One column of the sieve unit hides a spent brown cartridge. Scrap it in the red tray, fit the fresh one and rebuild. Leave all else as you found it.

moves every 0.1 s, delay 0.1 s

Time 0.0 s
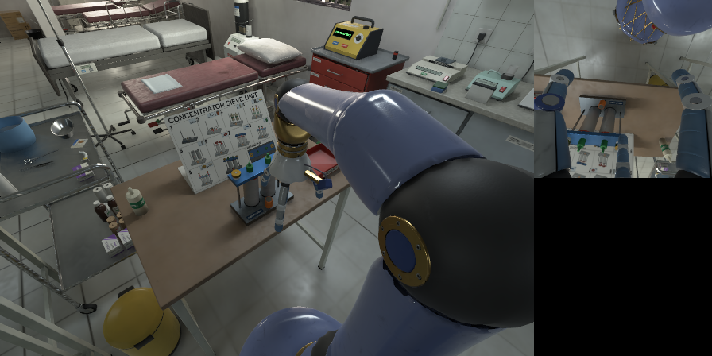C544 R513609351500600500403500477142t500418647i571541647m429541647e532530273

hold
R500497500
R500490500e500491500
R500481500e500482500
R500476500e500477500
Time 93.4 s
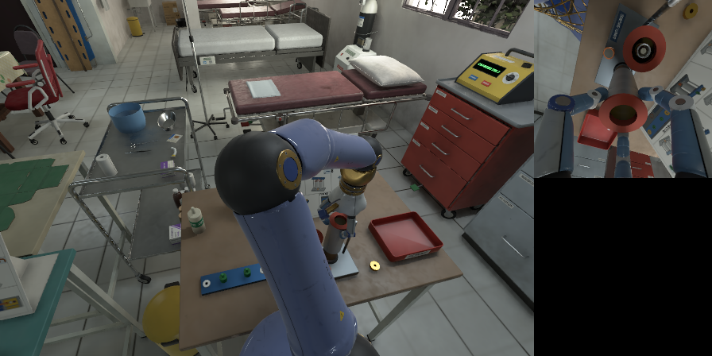C544 R551635355500600500487500599048t500468646i528516645m473516646e499543300

R500447500e499494484
R498450503e500496488
R492467513e500500499
R485487525e498505512
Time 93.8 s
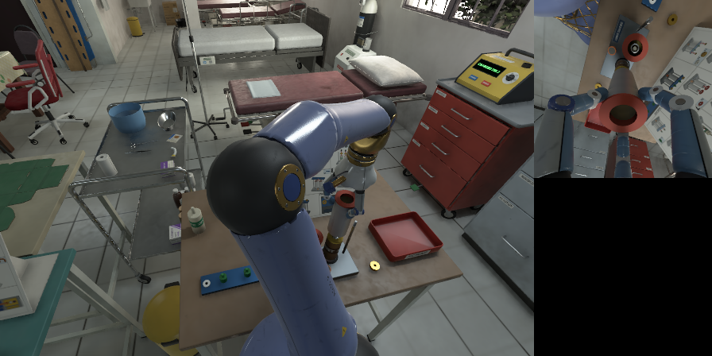C544 R550615357500600500487500599048t500468646i528516645m473516645e499541295

R480510533e494511521
R477526532e490516525
R474534528
R471536523
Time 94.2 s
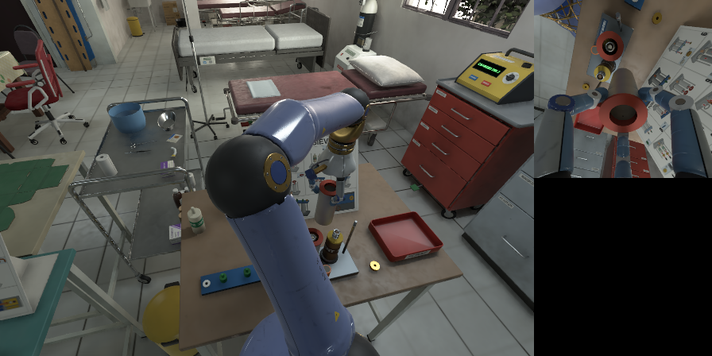C544 R540624370500600499487501599048t500468646i528516645m473516645e495548305

R467537517
R464536510
R461535503
R461534499
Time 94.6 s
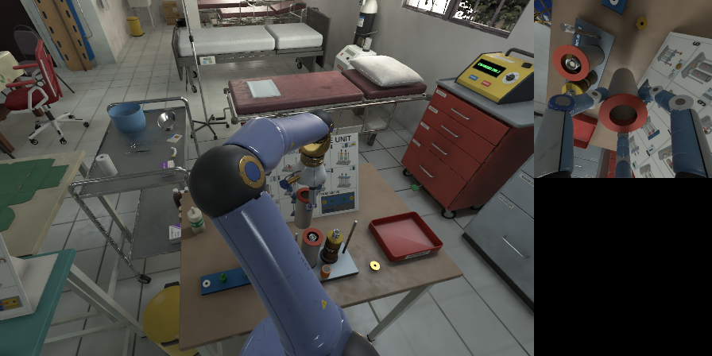C544 R525639375500600499487501599048t500468646i528516645m473516645e487554307

R466535498
R474535498
R485529498
R495520499
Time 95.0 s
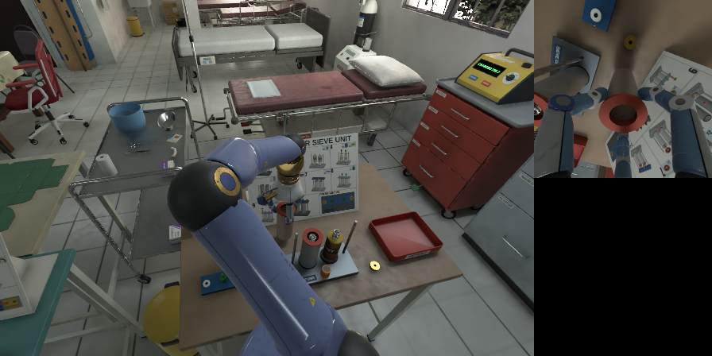C544 R514654374500600499487501599048t500468646i528516645m473516645e481560307

R500510500
hold
hold
hold
hold
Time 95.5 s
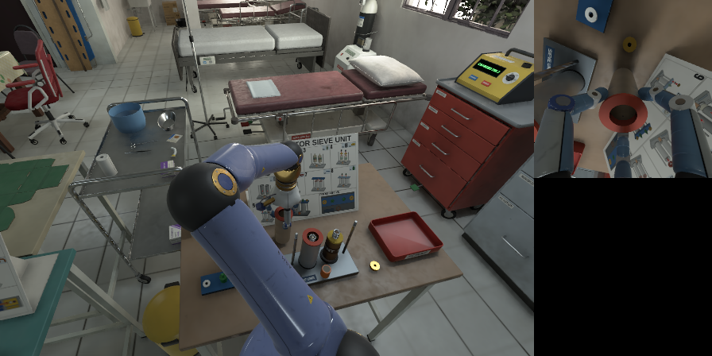C544 R514657374500600500487500599048t500468646i528516645m473516645e480561309

R500500500
R500501500
R500502500
R500503500
R500503500
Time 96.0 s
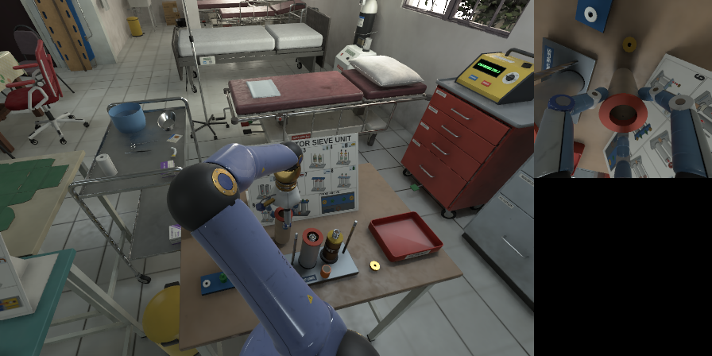C544 R514657374500600500487500599048t500468646i528516645m473516645e480561309

R500502500
R500502499
R501503499
R500503500
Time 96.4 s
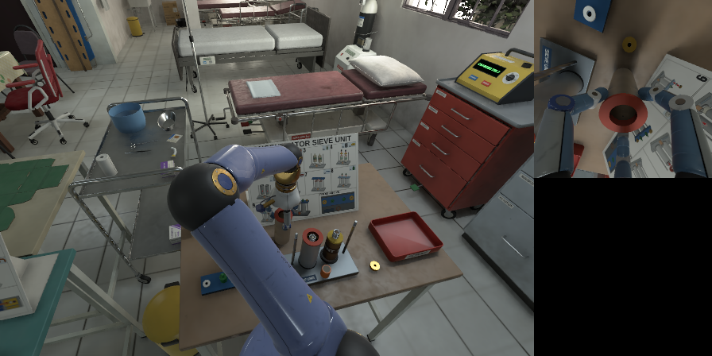C544 R514659374500600500487500599048t500468646i528516645m473516645e480562309

R500503500
R500499500
hold
hold
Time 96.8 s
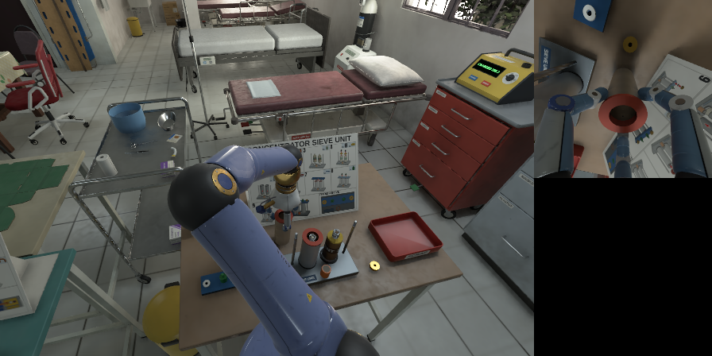C544 R514659374500600500487500599048t500468646i528516645m473516645e480562309

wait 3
R500500500t500508498i491494497m509494497
R500500500500499500500t500503499i497498499m503498499
Rt500499500i501500500m499500500
R500499500500499500500t500499500i501501500m499501500
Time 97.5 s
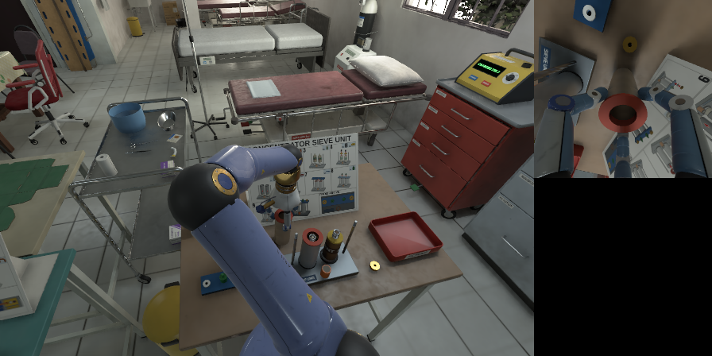C544 R514659374500600500486500599050t500467646i528517646m472516646e480562310

R500499500500499500500t500498500i501501500m499501500
R500498500500499500500t500498500i502501500m498501500
R500492500t500495500i505503500m495503500
R500483500t500493500i507504500m493504500
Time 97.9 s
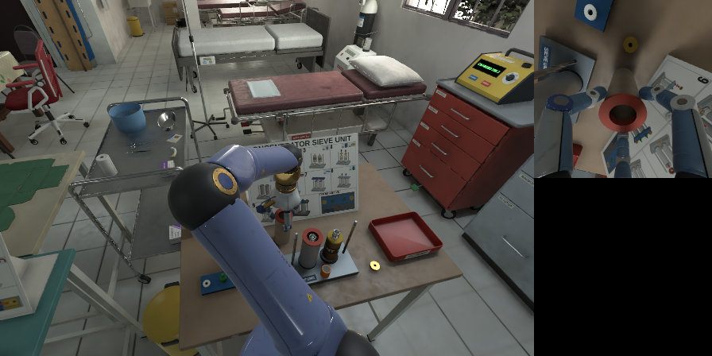C544 R514659374500600500485500599055t500464646i530518646m470518646e480561309

R500470499t500494501i506503501m494503501
R503461498t500497501i503501501m498501501
R513460493500500500500t500499500m499501500
R525465488t500501500i499499500m501500500
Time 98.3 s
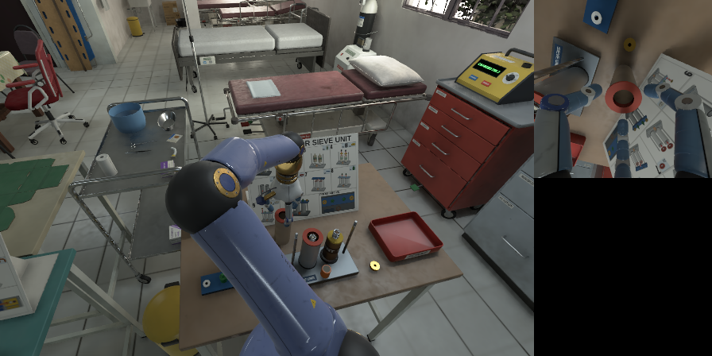C544 R515645373500600500484500599068t500458647i537521647m464521647e483555303

R536478482
R542489478500501500500t500502500i498499500m502499500
R545494477t500504499i495498499m504497499
R545495476499501499500t500502500i498499500m501499500
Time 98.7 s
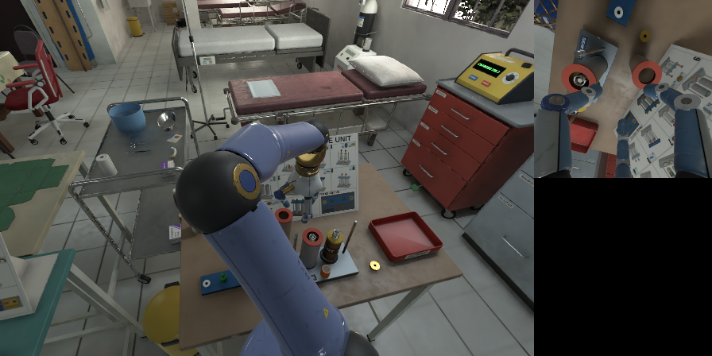C544 R530637366499600501485499599065t500459647i535520647m465520646e491547300

R545496476499501499500t500503500i497498500m503498500
R543499478t500506499i493496499m507496499
R531514484499501500500t500501500i500500501m500500501
R518528491t500498501i502501501m498501501
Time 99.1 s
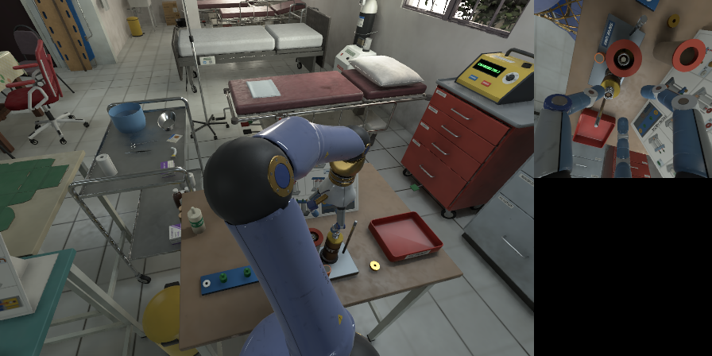C544 R548636356499600501486499599053t500465646i530517646m470517646e499544301

R507528496t500497501
R502520499i502501500
R500511499
Re496503502
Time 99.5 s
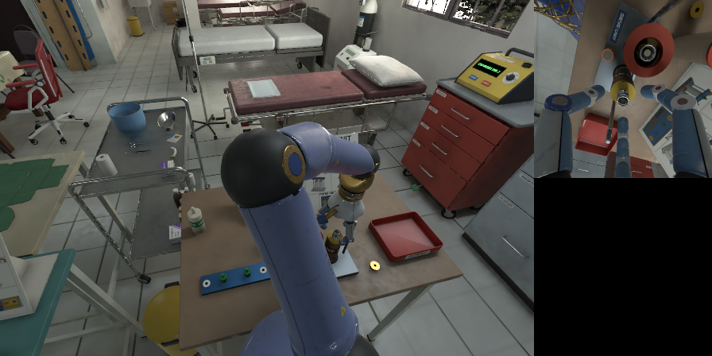C544 R552647355500600500487500599060t500462647i533519647m467519647e500546306

hold
hold
R501506500
R501512501
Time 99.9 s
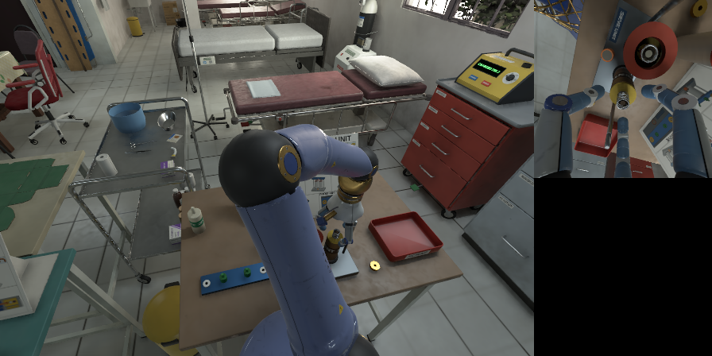C544 R551647355500600500487500599060t500462647i533519647m467519647e500546307

R500514501
R500512500
R500507499
hold
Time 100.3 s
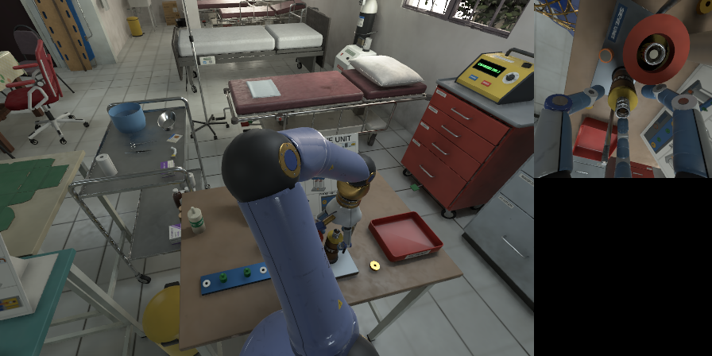C544 R551653355500600500487500599060t500462647i533519647m467519647e500548309

hold
Rt500503500i497498500m503498500
Rt500506500i492496500m505497500
Ri495497500
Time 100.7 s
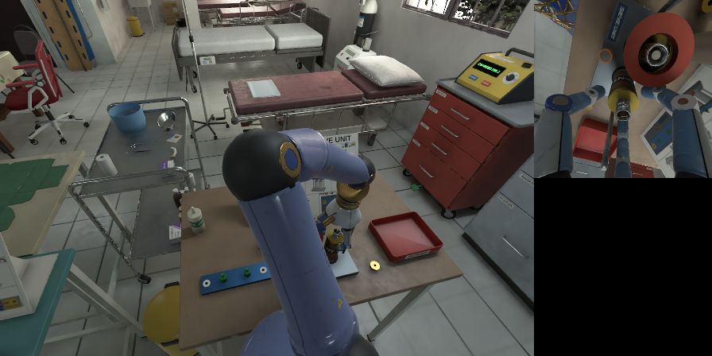C544 R552653355500600500487500599054t500465647i530517647m469517647e500548309

R500500500t500506500i495497500m505497500
Rt500505500i496498500m505497500
Rt500504499i495497499m505498499
Rt500506498i491495497m508496497
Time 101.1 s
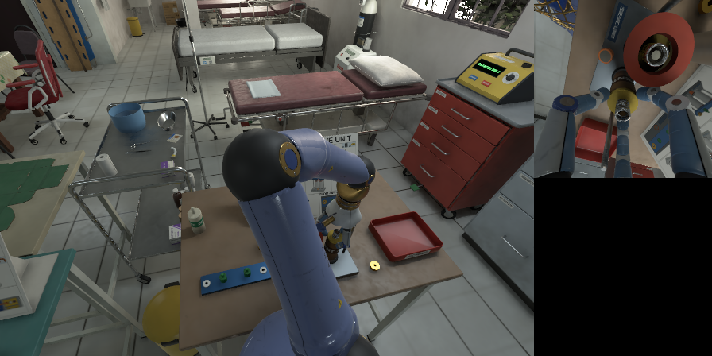C544 R552653355500600500487500599042t500471647i525515647m475514647e500548309

hold
Rt500506498i492495497m506496498
hold
hold
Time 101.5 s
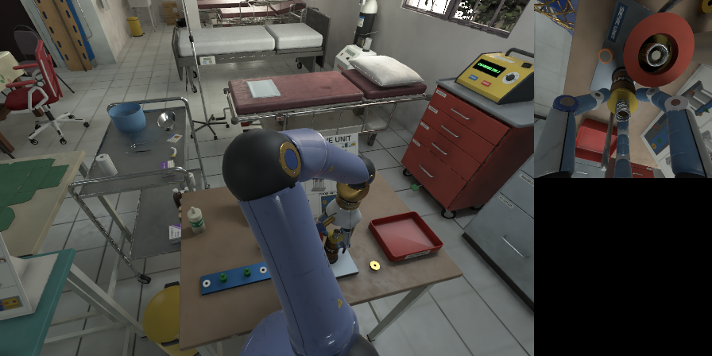C544 R552653355500600500487500599040t500472646i524514647m476514646e500548309

R500491500
R500480500
R498467501
R493460502
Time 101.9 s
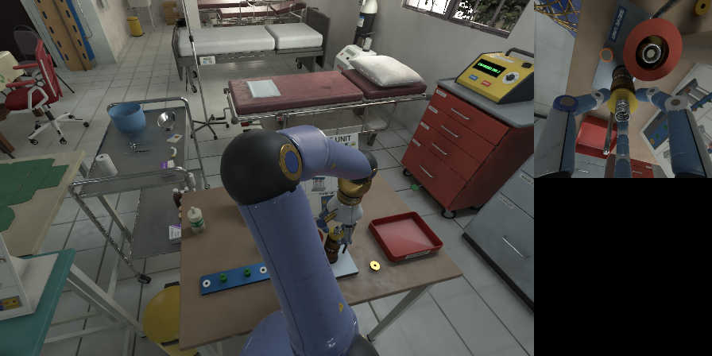C544 R551645355500600500487500599040t500472646i524514646m476513646e500545305

R478465506500500500500
R463477510
R453490513e475507487
R448498514
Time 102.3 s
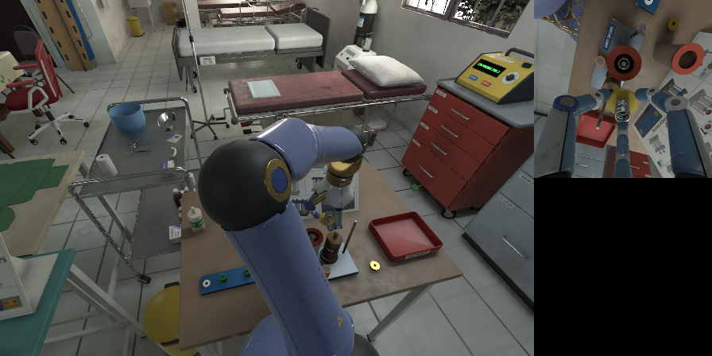C544 R538634359500600500487500599040t500472646i524514646m476513646e493545296

R448502514
R448502514
R447503514
R447503514
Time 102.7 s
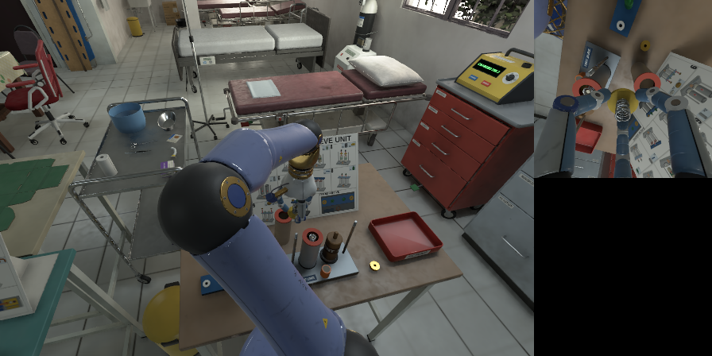C544 R516635364500600500487500599040t500472646i524515646m476513646e483550293

R447503514
R448503513
R447503514i493494497m506498498
R447503514
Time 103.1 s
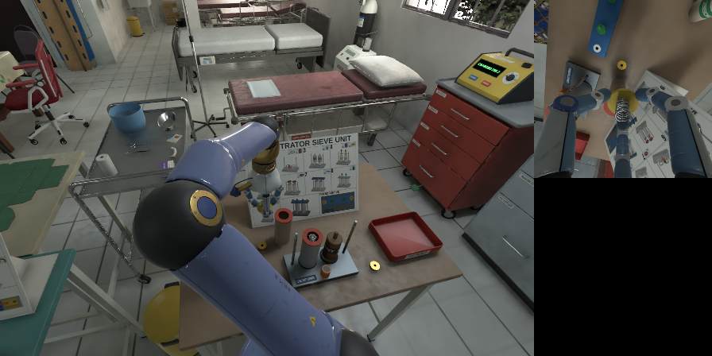C544 R493636370500600500487500599040t500472646i524514646m476513646e476556293

R448503514
R448503514
R448503514
R448503515
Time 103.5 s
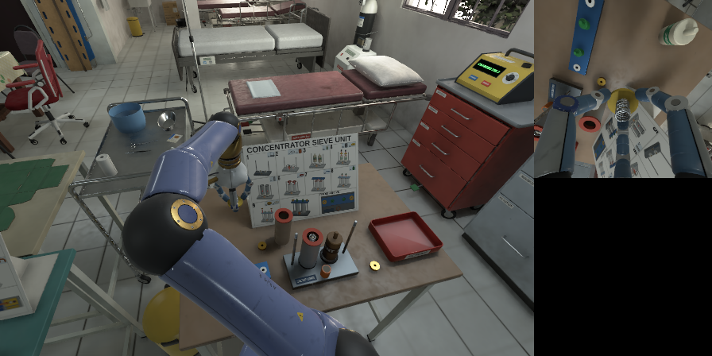C544 R471637376501600500487500599040t500472646i524514646m476514646e470563296

R447503515
R448503514
R450503513
R455503512
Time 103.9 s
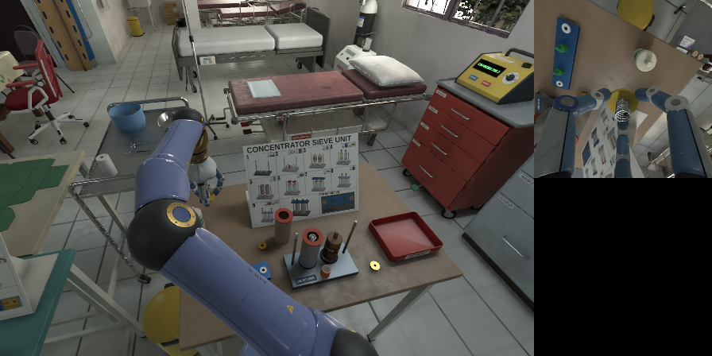C544 R450638381501600500487500599040t500472646i525514646m476514646e466573302

R465502510500500501500
R477502507
R488501504
hold
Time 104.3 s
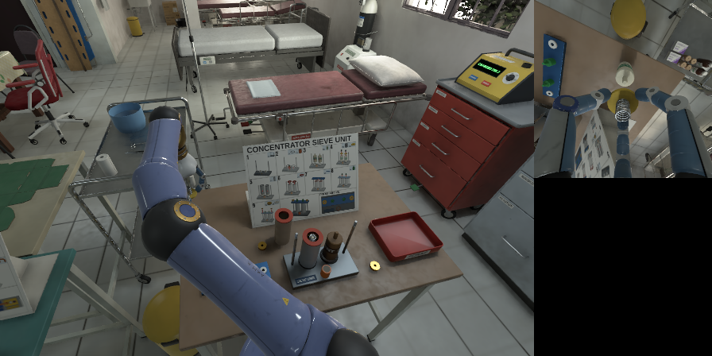C544 R439639384501600500487501599040t500472646i525514646m476514646e466579308

hold
hold
R499506500
R499515499
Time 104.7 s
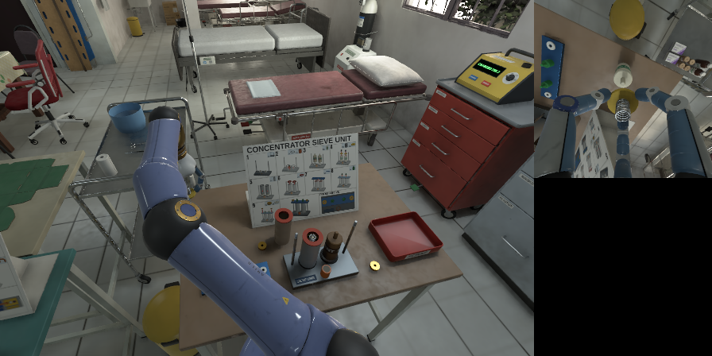C544 R438640384500600500487500599040t500472646i525514646m476514646e466579308

R499524499
R500529500501500500500
R501526500i493494497m505497498
R500518499
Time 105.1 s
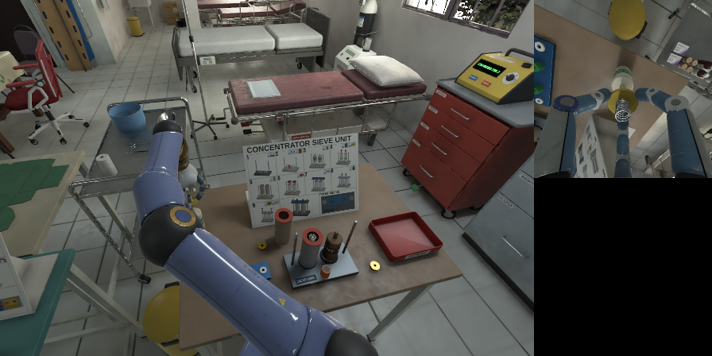C544 R438651384500600500487500599040t500472646i525514646m476514646e463583307

R500509499
hold
hold
hold
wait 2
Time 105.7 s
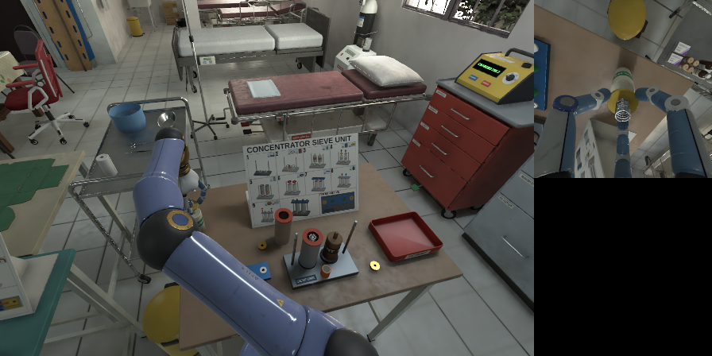C544 R438653384500600500487500599040t500472646i525514646m476513646e463584307

R500502500
R500504500
R500505500
R500504500
R500504500
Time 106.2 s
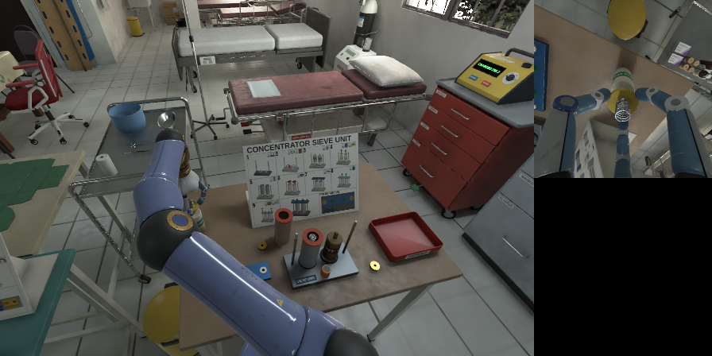C544 R438655384500600500487500599040t500472646i525514646m476513646e462584307

R501505500
R501505500
R500505500
R500505500m504497499
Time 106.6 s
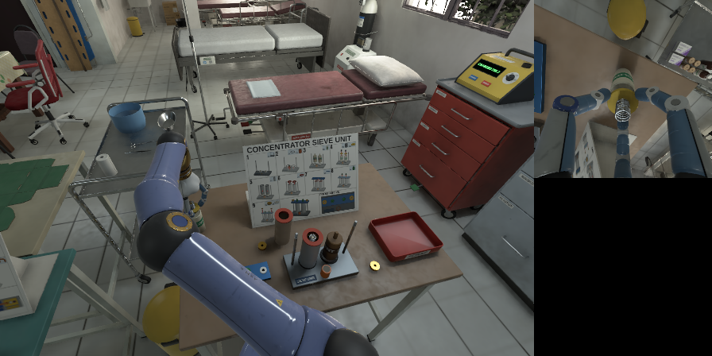C544 R438657384500600500487500599040t500472646i525514646m476513646e462585307

R500505500
R500504500
R500504500
R500504500
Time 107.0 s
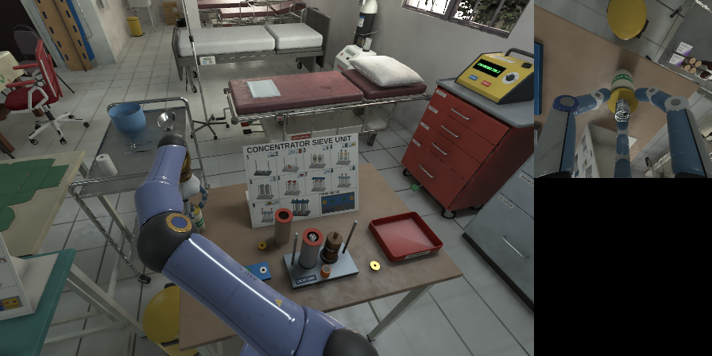C544 R438659384500600500487500599040t500472646i524514646m476513646e462586307

R500503500
R501503500
R501503500
R500503500
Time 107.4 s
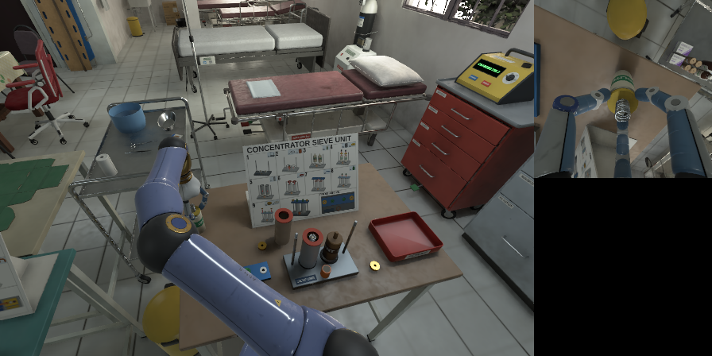C544 R438661384500600500487500599040t500472646i524514646m476513646e461587307

R500503500
hold
hold
hold
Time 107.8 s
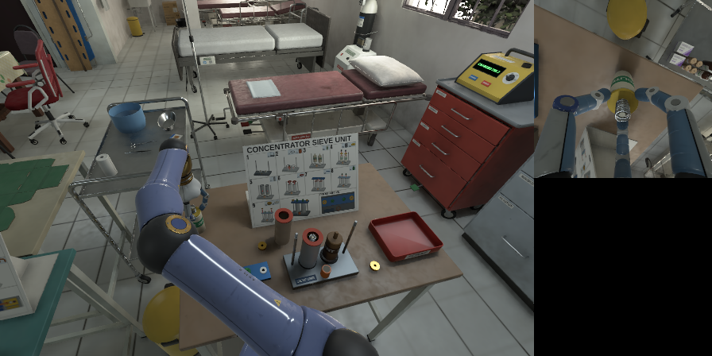C544 R438662384500600500487500599040t500472646i524514646m476513646e461587307

Rt500503499i496497499m503498499
R500499500500499500500t500500499i499500500m501500500
Rt500499500i501500500m499501500
R500500500500499500500t500499500i502501500m498501500
R500500500500499500500t500498500m498501500
R500498500500499500500t500497500i502501500m497501500
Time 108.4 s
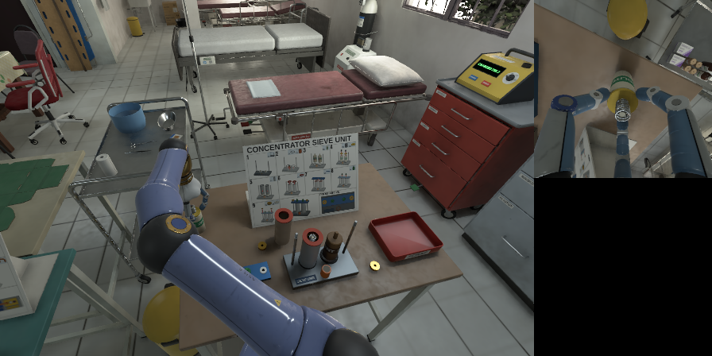C544 R438662384500600500485500599044t500470646i526515647m474514646e461587307

R500490500500499500500t500493500i506504500m493504500
R501480500m494504500
R503467500
R507460499i502501500
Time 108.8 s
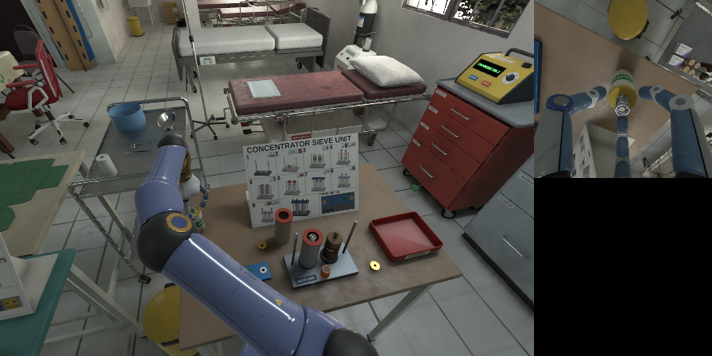C544 R438656384500600501484499599057t500463646i531518647m468518647e463584307

R524468498
R542483498m500501500
R552492498
R554495497
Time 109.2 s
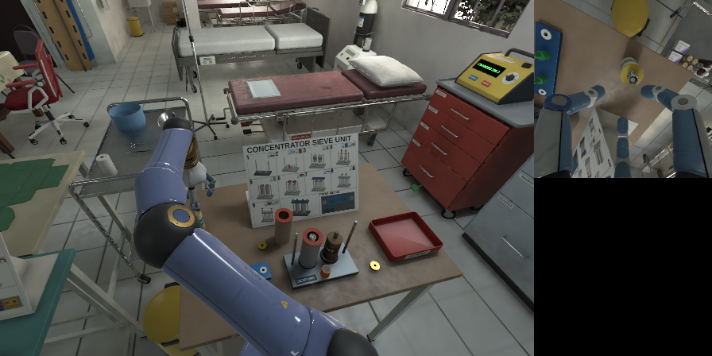C544 R450645384499600501484499599059t500463646i532519647m467519647e466574303

R554496496499501499500
R554496497
R554496496
R554496494
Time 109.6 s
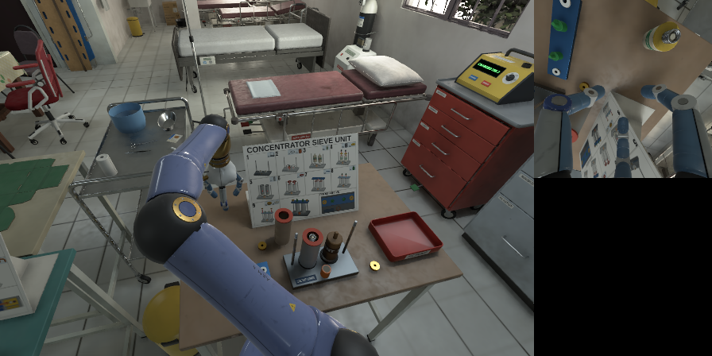C544 R473643382499600500485500599059t500463646i532519647m468519647e471567302

R554495491
R554496489
R553496487
R552496485500501499500
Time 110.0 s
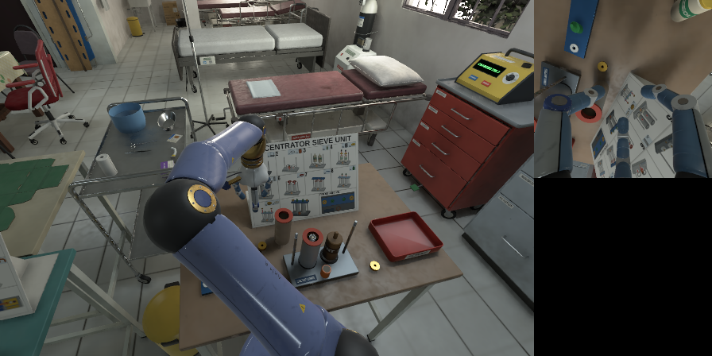C544 R496641379499600500485500599059t500463646i532519647m468519647e477560302

R551495483
R551496481
R551496479
R550496477
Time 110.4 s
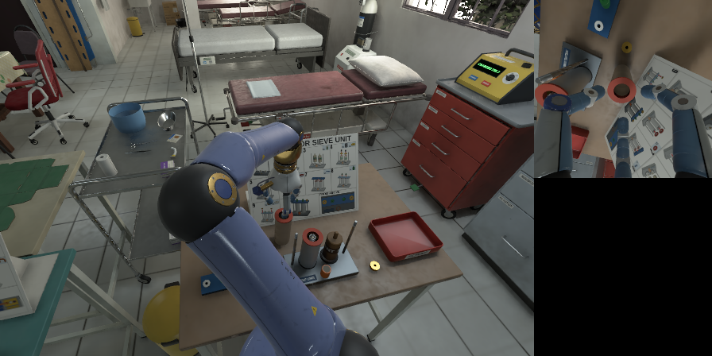C544 R518639371499600501486499599059t500463646i532519647m468519647e484553301

R548495477
R548495476e517489501
R548496476499501499500
R546499477
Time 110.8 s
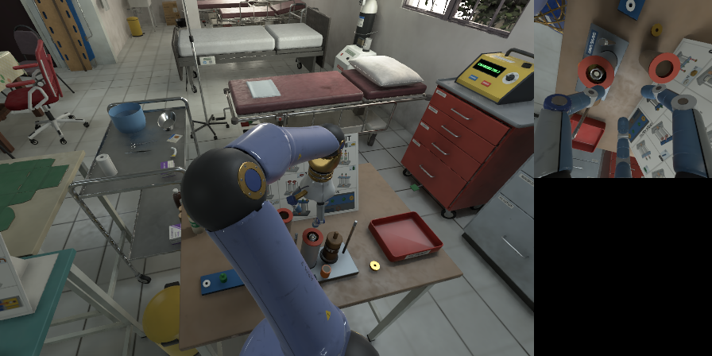C544 R538638361499600501486499599059t500463646i532519647m468519647e492547301

R536513483
R522527489
R510529495
R503522498
